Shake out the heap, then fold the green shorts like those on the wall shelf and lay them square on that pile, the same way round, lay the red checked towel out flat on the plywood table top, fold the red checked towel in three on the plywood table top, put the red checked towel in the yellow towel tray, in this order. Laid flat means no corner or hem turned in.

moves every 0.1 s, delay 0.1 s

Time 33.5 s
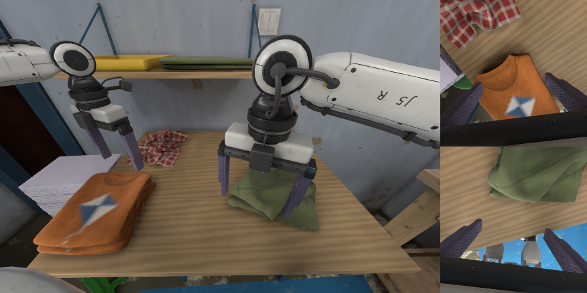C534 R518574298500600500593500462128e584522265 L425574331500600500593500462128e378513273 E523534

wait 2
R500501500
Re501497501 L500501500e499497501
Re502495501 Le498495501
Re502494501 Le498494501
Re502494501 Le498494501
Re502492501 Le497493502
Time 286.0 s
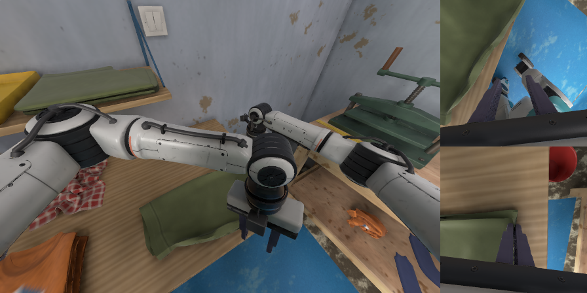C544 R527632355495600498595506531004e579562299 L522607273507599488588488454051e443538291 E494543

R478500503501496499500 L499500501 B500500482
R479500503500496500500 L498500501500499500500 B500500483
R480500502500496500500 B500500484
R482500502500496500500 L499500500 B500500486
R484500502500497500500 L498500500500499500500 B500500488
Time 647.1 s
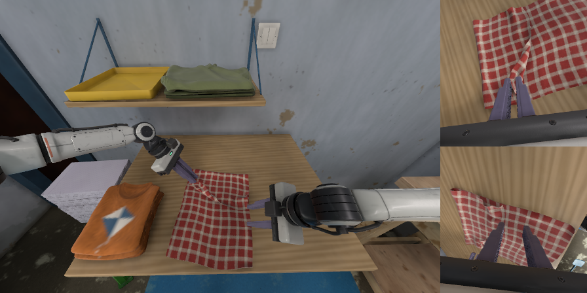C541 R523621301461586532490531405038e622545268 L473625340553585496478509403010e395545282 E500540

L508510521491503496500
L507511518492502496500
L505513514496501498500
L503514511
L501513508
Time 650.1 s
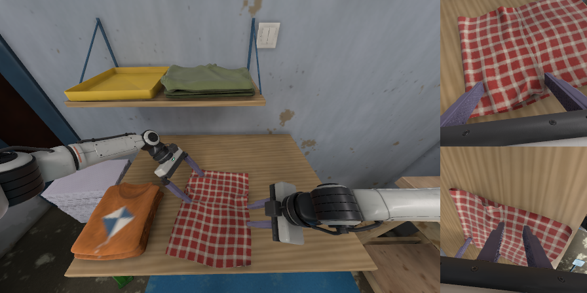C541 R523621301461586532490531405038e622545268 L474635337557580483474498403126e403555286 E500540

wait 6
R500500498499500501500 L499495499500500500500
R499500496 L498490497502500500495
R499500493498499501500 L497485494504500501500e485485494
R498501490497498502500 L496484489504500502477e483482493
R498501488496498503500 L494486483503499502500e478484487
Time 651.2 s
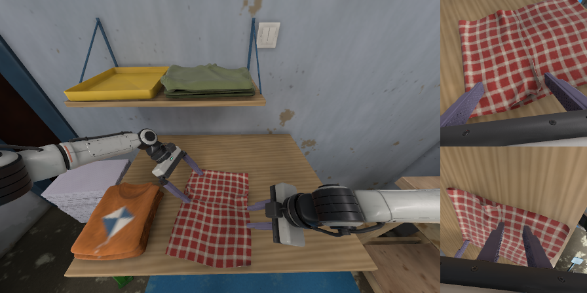C541 R523621300460586531490529405038e622545267 L473631335557581486474501403126e398551284 E500540

R498501487496498503500 L493488477502498502460e477485485
R498501486495499503500 L492490472501498503500
R498502486495499503500 L492492469501498503460
R498503486495498503500 L492493468501498503500
R498503486495498503497 L492494468501498503460
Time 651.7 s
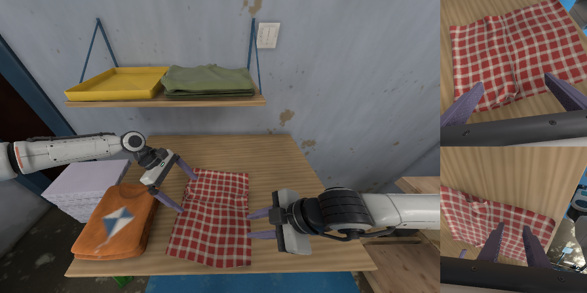C541 R522622293454586522491521403038e625546264 L469625322553585492477504403122e386543275 E500540

R498503487495498502500 L493497467500498503460
R498502487496498503500 L493499467500498502467e485491481
R498503486496499503500 L493501466499498502500
R498503485495499503500 L494502466498499502493
R498504485495498502500 L495504467498499502500
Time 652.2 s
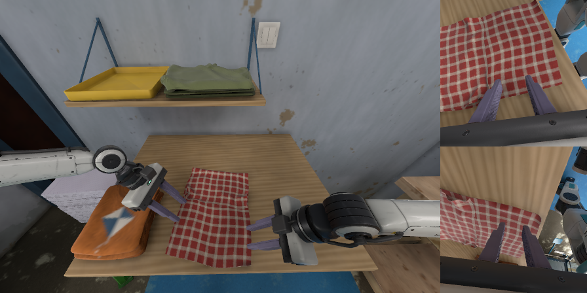C541 R521623285449585513494512401035e626546261 L465623304549587495482505402049e377538264 E500540

R498504487495498502500 L495505468499499502495
R498504487495499502500 L496504471499499502500
R498504489496499502500e500499500 L497503476
R499503491 L497503481499500501500e496499492
R499502494499500501500 L498502486499500501500e497497495
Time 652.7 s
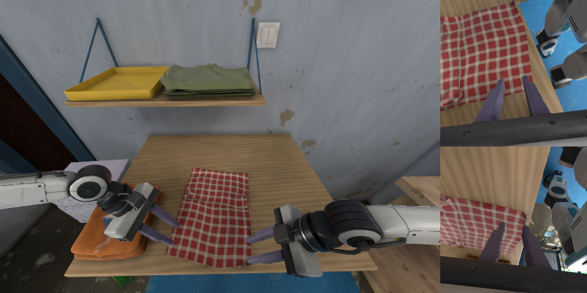C541 R520625278446584504496503400035e627547260 L463625288546589495484503401037e371539256 E500540

R499501496499500500500 L499501492
hold
hold
hold
R500502500 L500502499
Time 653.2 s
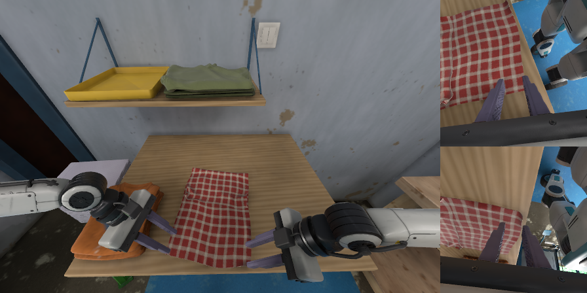C541 R520626276445584503496501400035e627547260 L463626284545589494484502401037e371539254 E500540

R499504499 L500504498
R498507498 L501507497
R497510497 L502510495
R497511496 L501511494
R498511497 L501511495
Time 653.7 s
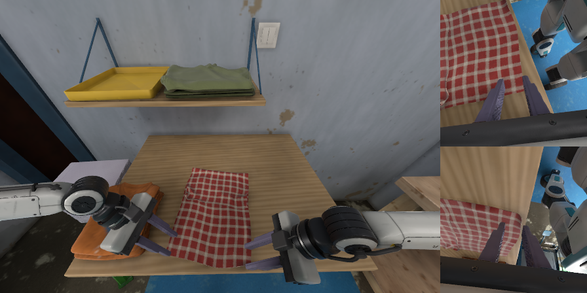C541 R519629275445584503496501400035e626549261 L463629282545589494484501401037e371540255 E500540

R499512498 L501511497
R499511499 L500511499
R500509500 L499509500500500501500
R500506500 L500506501
R500503500 L500503500
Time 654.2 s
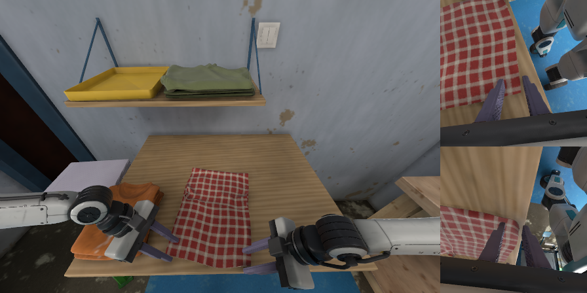C541 R518635274445584503496501400035e625552262 L463635281545589494484501401037e372542256 E500540

hold
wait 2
L500501500
R500502500500500500493 L500502500500500500493
L500502500
hold
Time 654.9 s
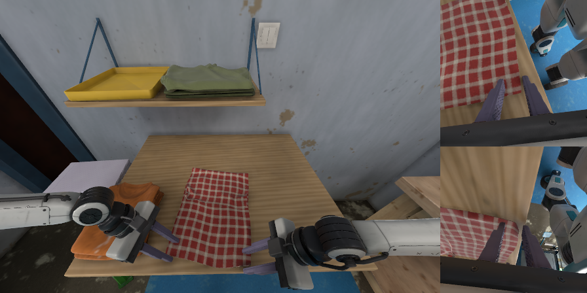C541 R518635274445584504496502400035e625553262 L463636281545589494484502401037e372542256 E500540

hold
hold
hold
hold
hold
hold
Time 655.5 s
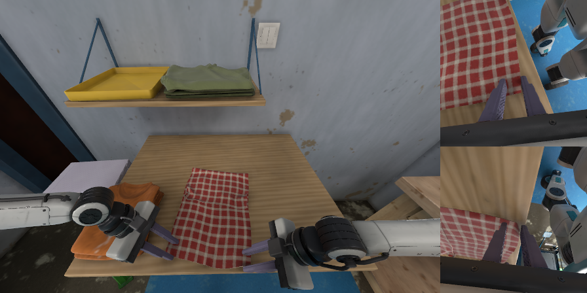C541 R518635275445584504496502400028e625553262 L463636281545589494484502401030e372542256 E500540

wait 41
R501502500500500500495 L500502500499500500494
hold
hold
R500502500499500499500
hold
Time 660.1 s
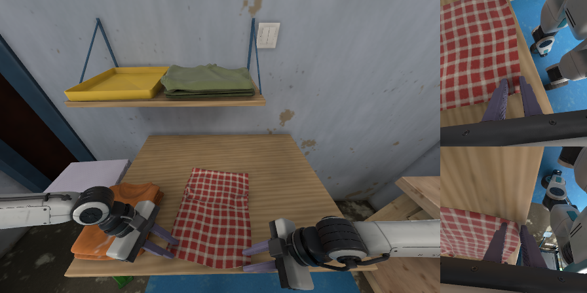C541 R518635275445583504496502400023e625553261 L463636281545589494484502401024e372542256 E500540

R500502500499500499497
hold
hold
R501503499500500500500
hold
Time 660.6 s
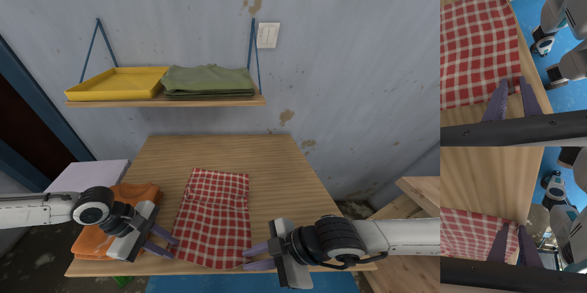C541 R518635275446584504496502400021e625553262 L463636281545589494484502401024e372542257 E500540

hold
R500502500499500499503
hold
hold
hold
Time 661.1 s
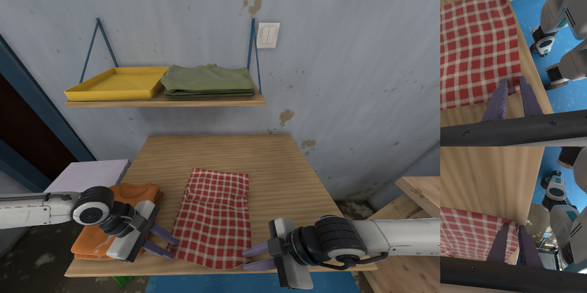C541 R518635275446584504496502400021e625553262 L463636281545589494484502401024e372542256 E500540

R501502499500500500503
R501502500500500500497
hold
hold
hold
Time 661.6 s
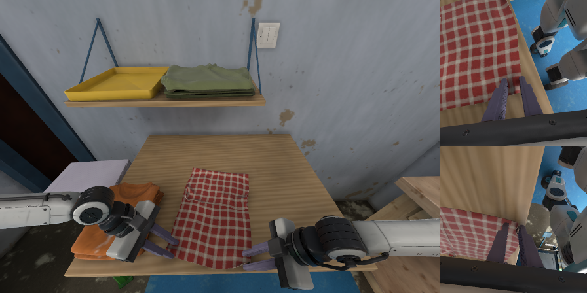C541 R518635275445584504496503400021e625553262 L463636281545589494484502401024e372542256 E500540

hold
hold
hold
R500503500499500500503
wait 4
R501502500499500499497
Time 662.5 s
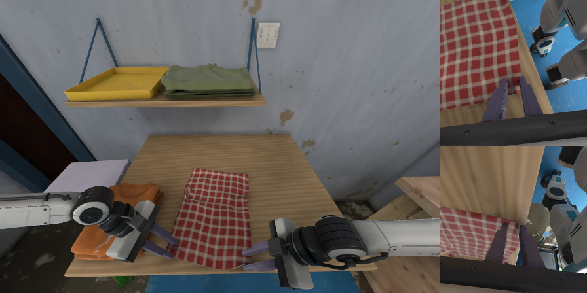C541 R518635275445583504496502400024e625553262 L463636281545589494484502401024e372542257 E500540

hold
hold
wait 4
R500503499500500500503
hold
hold
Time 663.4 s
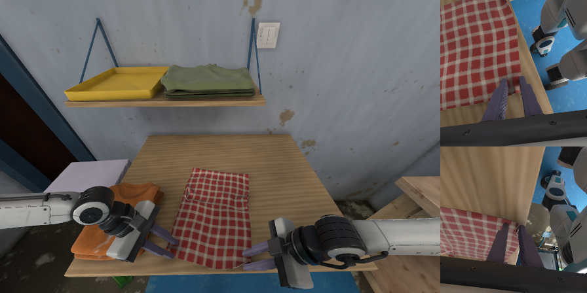C541 R518635275445583504497502400021e625553262 L463636281545589494484502401024e372542257 E500540

hold
R501502500499500499497
hold
hold
hold
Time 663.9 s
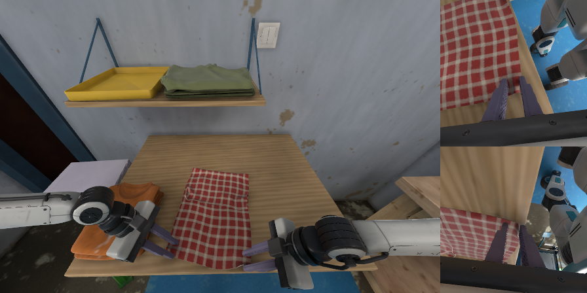C541 R518635274445584504497502400024e625553262 L463636281545589494484502401024e372542257 E500540

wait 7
R500503500500501500496 L500502499500500500494
hold
hold
hold
hold
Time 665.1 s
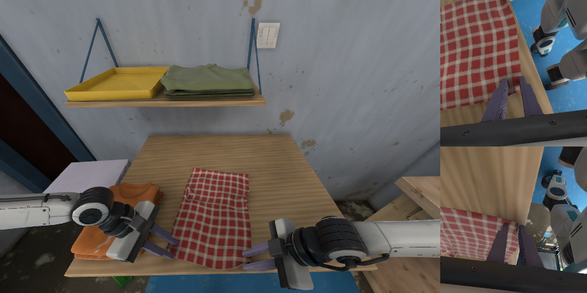C541 R518635275445583504496503400021e625553261 L463636281545589495484502401024e372542256 E500540

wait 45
R501503499499500499495 L499502499499500501494
hold
hold
R501503499499500500497
L500502499500500500500
